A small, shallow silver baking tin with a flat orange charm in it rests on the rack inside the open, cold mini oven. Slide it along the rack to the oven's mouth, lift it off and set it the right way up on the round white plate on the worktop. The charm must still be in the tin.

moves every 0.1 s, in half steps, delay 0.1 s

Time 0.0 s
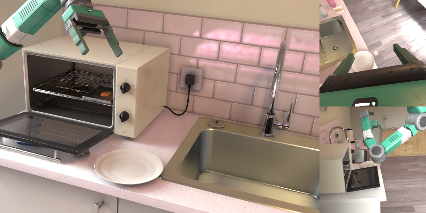C521 R467553491552566445442480421110e372572526

hold
B495500500
B483501500
B467501500
B453501500
B447501500
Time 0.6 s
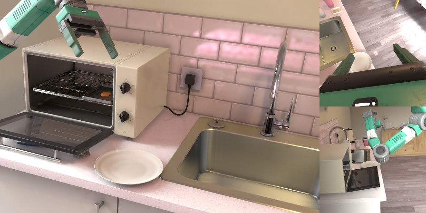C521 R464553483551566445442480421110e370572519

B448502500
B456502500
B470501500
B486500500
hold
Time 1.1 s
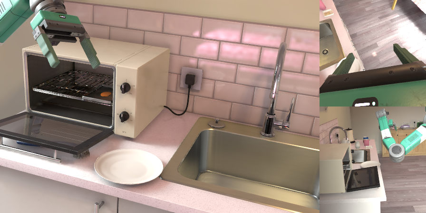C521 R457553461552566445442480421110e362572496

hold
hold
hold
hold
R499504506500496500500
R498508516500492500494
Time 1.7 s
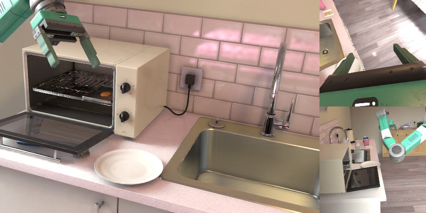C521 R457553462551566445442480421110e362572496

R496514530502484502500
R496522544504476503491
R495528554504470503500
R494532564504466503494
R491534567504464503500
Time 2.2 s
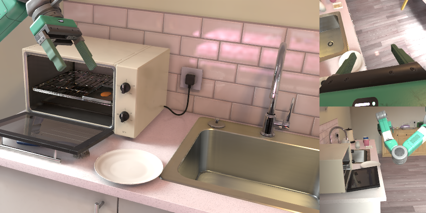C521 R456558472560568457459481411092e354576492

R491534567506462503494
R491534567506462503500
R491532569506462503494
R489534569504462503500
R489534569504462503494e485522476
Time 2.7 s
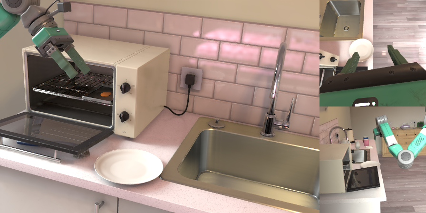C521 R454566488568570479488483402080e348580488

R489534569503464504500
R489534569505464505494
R489534569506462503500
R489532567506462503494
R487534567504462503500
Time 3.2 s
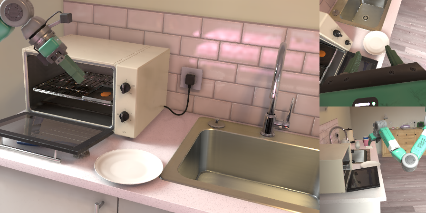C521 R451576506569572505521487403068e344584482

R487534569504462503494
R487534567506462503500
R487532569505464505494
R485532567503464504500
R485532567506462503494
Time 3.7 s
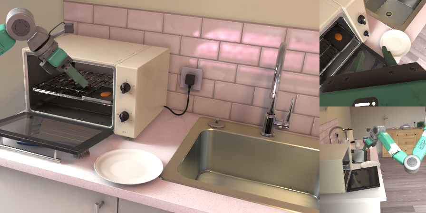C521 R447585526560574532555492417050e345588479

R485534567506462503500
R485534567504462503494
R483532566504464503500
R483532564506464503494
R483532566506462503500
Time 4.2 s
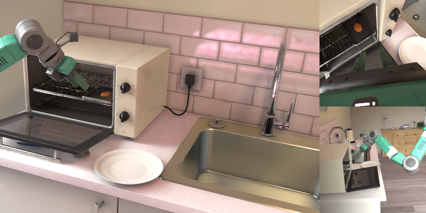C521 R443594543544573552580496440032e349590478

R485532565506462503495
R486528557504466503500
R488524547504472503500e504476527
R492516533502480502500e492466533
R491510523502488502500e490470527
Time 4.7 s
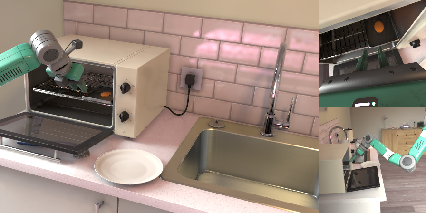C521 R439601557526572564593499463027e352588481

R499506508e496486512
R500502502500498500500e497496504
hold
hold
R503502508e497492506
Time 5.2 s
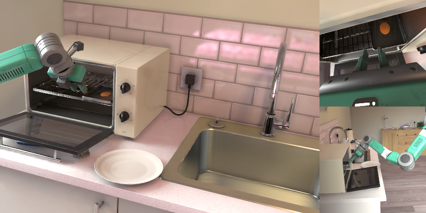C521 R438603560522572566595500469027e351585484

R504506517e496482514
R508512527500502500500e497474520
R510518534e504478519
R510518534
R509518525
